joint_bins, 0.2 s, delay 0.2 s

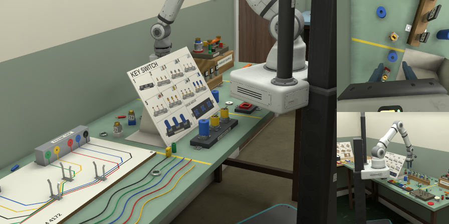R joints -33 42 108 0 31 80, 490 279 112, -1 -1 -100, -73 -69 1, 52. Torso joints 598. Base. Camera -1121 1277 683, 79 -50 -35, -55 -83 -6

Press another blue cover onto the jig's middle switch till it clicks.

128 130 128 128 125 128 121 128 128 128 128
